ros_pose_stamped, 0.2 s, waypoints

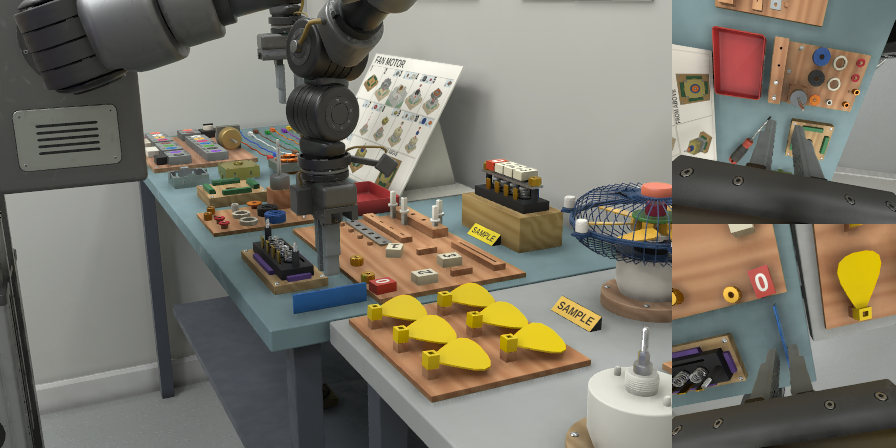R 359 -181 914, 0 0 -100, 7 -100 0, 13. L 450 350 1074, 0 0 -100, -100 0 0, 21. Base. Camera 69 -1175 1274, 28 92 -28, 95 -30 -3
right_pose: {position: {x: 0.3589, y: -0.1813, z: 0.9137}, orientation: {x: 0.999, y: 0.035, z: 0.001, w: 0.001}}
right_gripper: {position: 0.0129}
left_pose: {position: {x: 0.4503, y: 0.3503, z: 1.0738}, orientation: {x: -0.706, y: 0.708, z: 0.001, w: 0.001}}
left_gripper: {position: 0.0207}
base: {forward: 0.0000, left: 0.0000, turn_left: 0.000}

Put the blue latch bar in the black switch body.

right_pose: {position: {x: 0.3592, y: -0.1812, z: 0.8955}, orientation: {x: 0.999, y: 0.037, z: 0.000, w: 0.000}}
left_pose: {position: {x: 0.4499, y: 0.3502, z: 1.0738}, orientation: {x: -0.706, y: 0.708, z: 0.001, w: 0.001}}
